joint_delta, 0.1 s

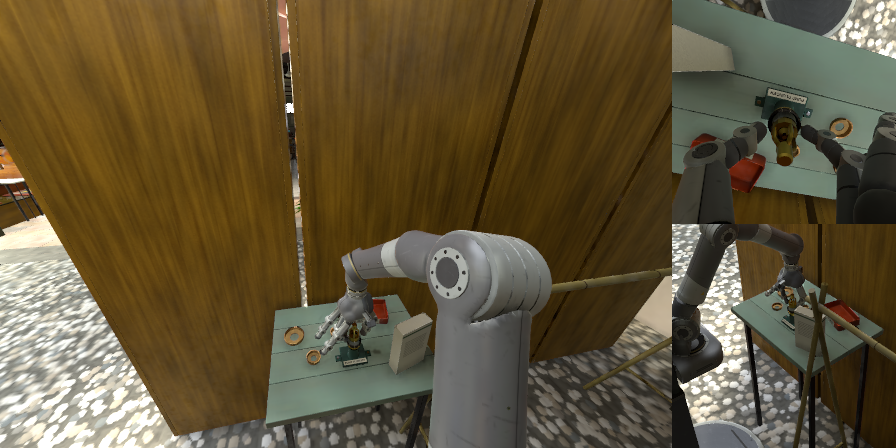R joints 30 23 35 110 -32 62 -106, 554 -2 118, 0 0 -100, -22 98 0, 46, tips 0 -36 176, 30 121 160, 0 33 178, -30 119 162. Torso joints 752. Base. Camera 31 142 776, 90 -14 -42, -15 -99 0

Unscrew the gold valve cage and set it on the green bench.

R459489449501530492734501i500503498m500500500r500504497 B500500500
